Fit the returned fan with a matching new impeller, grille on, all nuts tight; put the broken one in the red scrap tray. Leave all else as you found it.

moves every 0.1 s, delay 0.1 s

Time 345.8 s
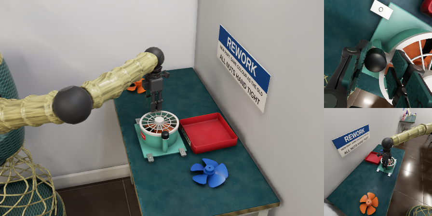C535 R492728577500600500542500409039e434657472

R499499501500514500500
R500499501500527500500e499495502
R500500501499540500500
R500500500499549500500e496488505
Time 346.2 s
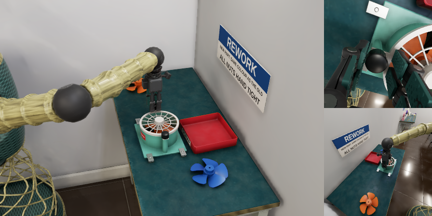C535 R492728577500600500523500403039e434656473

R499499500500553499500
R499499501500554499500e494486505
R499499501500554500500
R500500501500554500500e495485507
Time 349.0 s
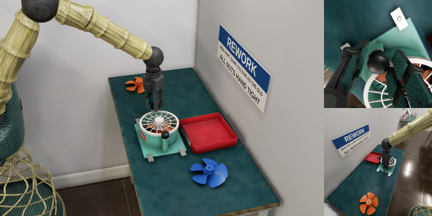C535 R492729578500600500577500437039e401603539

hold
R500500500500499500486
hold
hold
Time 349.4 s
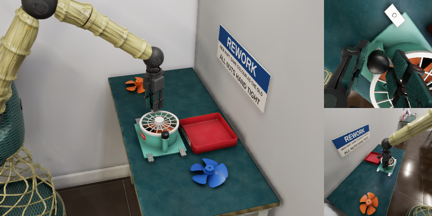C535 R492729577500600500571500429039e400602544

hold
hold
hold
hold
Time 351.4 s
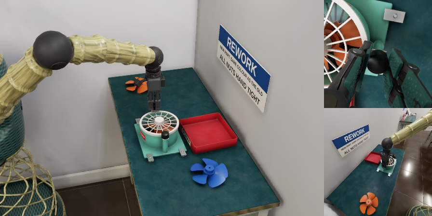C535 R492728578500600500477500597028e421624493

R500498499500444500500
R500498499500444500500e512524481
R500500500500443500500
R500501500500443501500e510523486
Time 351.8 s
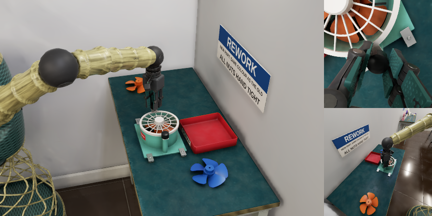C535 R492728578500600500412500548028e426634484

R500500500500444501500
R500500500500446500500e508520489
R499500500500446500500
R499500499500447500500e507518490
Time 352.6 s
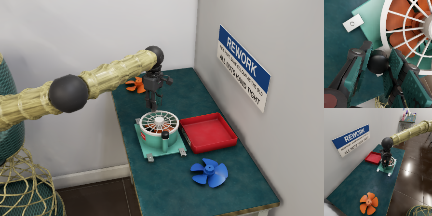C535 R492727578500600500457500410028e432650475

R499500499500449500500e505514495
R499499499500456500500
R500500499500468500500
R499500499499483500500
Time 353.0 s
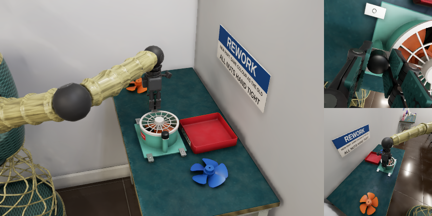C535 R492727578500600501528500404028e434656473

hold
hold
R498490500
R497481502500504501500e498494502
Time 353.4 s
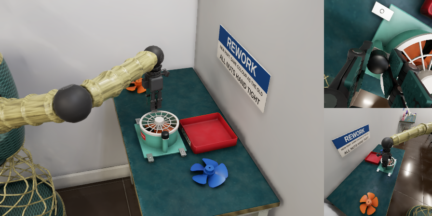C535 R492727578500600500543500410028e434657473

R492481508500519500500e497489506
R488491515500535500500e497485511
R486500518499545500500e497482515
R487504518499548500500e497482515
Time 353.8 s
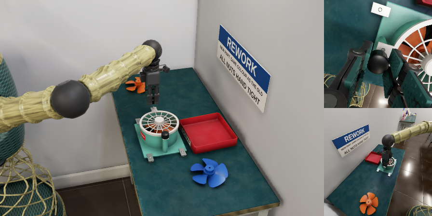C535 R489722580500600500517500401028e433652475

R487507517500550500500e497483515
R487508516500550500500e496483515
R488509515500550500500e495481517
R488511515500550500500e488468525
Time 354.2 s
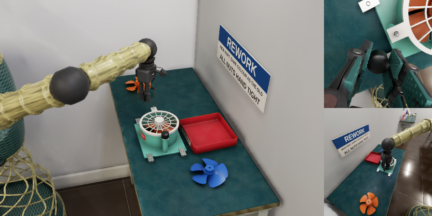C535 R484724588500600500447500415028e432645482

R488512515500550499500e486465529
R489513514500551499500e489472527
R490515513500553500500e492478526
R490517512500553500500e492479528
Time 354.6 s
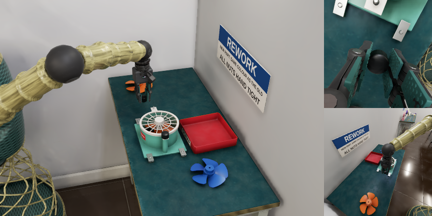C535 R479730594500600500403500474028e427632493

R490517512500554500500e490478531
R490517512500554500500e488478534
R491518511500554500500e487479538
R492519510500554500500e487480540
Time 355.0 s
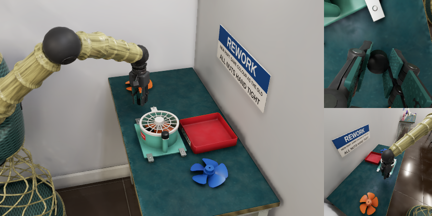C535 R475738599500600500414500552028e423623507

R493520509500547499500e490485537
R495524506500527499500
R497524503500509500500
R499518501
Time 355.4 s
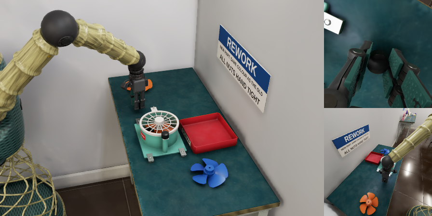C535 R472747602500600500462500592028e420617522

R499509501
hold
hold
hold
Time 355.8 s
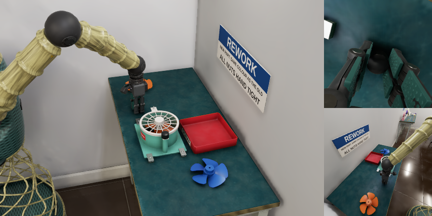C535 R471751603500600500463500593028e421619524

hold
R500501500500500500522
hold
hold
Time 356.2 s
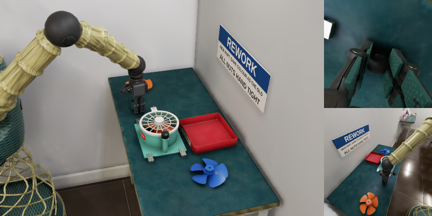C535 R471751603500600500463500593029e421619524

hold
R499497500
R500488500
R500478499500502500500
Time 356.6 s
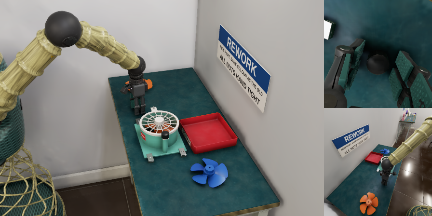C535 R471752603500600500463500593050e421619524

R503467493500511500500e484486490
R506460486500523500500e478481489
R510461476499537500500e473476494
R514465469499548500500e469474500
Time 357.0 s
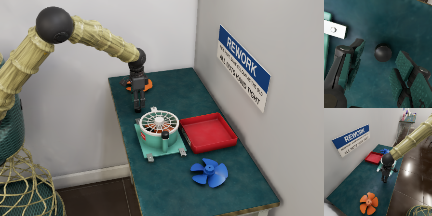C535 R473739600500600500479500598050e415613520

R516471464500553500500e470477504
R518477461500553500500e473480506
R519483457499554500500e477484510
R519490456499553500500
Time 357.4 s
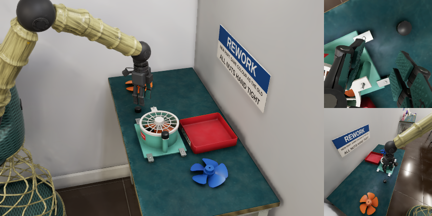C535 R480726584500600501552499585050e402603521

R520494456499553500500
R521496455499553500500e491494519
R521498454499554500500e495497519
R520498454499553499500e498499521
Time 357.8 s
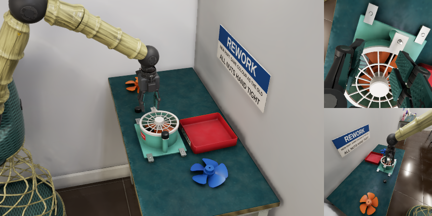C535 R488723565499600500598500522050e396599527

R520498454499554499500e501501523
R520498455499553500500e504504524
R520499455499553500500e508508523
R519499456499551500500e511510522
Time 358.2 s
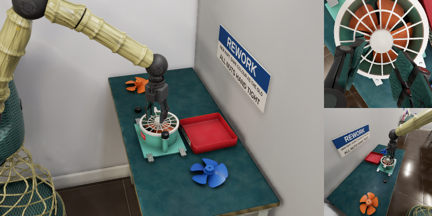C535 R497722545500600501584501445050e397599535

R515499465499541499500e510509518
R511499475499530499500e509507513
R506500487499516500500
hold
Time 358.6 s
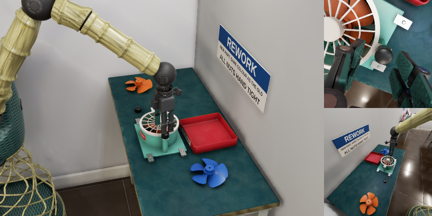C535 R504721530500600500536500407050e401603542

hold
R499499501
hold
R500505500
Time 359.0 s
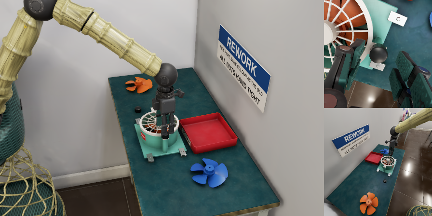C535 R504722529500600500532500405050e402604543

R500510500
R499514500
R499515500500500500491
R499514500
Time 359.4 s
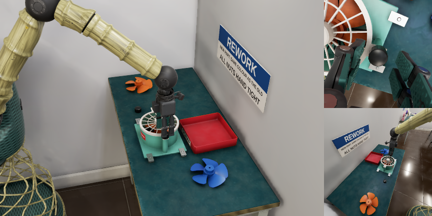C535 R504725529500600500532500405050e403605543

R500510500
R500506501
R500502501
hold
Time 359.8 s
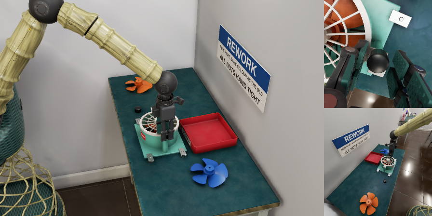C535 R504730529500600500532500405041e405606543

R500500500500500500483
hold
hold
hold
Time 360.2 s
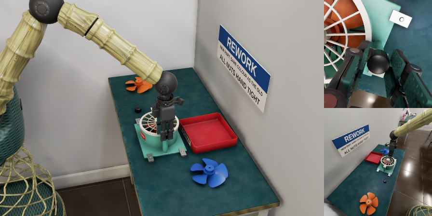C535 R504730528500600500532500405029e406606543

R500499501500498500500
R500499500500487500494
R500499500500473500500e499496474
R499499500500458500500
